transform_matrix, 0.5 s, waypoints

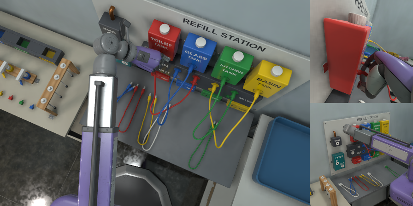R 710 -50 1132, 40 -26 -88, -23 -96 17, 0, tips 12 37 105, 19 58 103, 7 33 70, -8 29 64, -17 31 56. Base. Camera 308 -129 2017, 25 6 -97, 23 -97 -1
matrix: 0.885 -0.233 0.402 0.710 -0.136 -0.957 -0.256 -0.050 0.444 0.172 -0.879 1.132; gripper: 0.000; thumb: 0.012 0.037 0.105; index: 0.019 0.058 0.103; middle: 0.007 0.033 0.070; ring: -0.008 0.029 0.064; little: -0.017 0.031 0.056
base: 0.000 0.000 0.000

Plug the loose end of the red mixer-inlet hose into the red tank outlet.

matrix: 0.898 -0.172 0.406 0.706 -0.082 -0.970 -0.230 -0.049 0.433 0.173 -0.884 1.130; thumb: 0.021 0.062 0.084; index: 0.025 0.034 0.081; ring: -0.009 0.029 0.063; little: -0.017 0.031 0.057
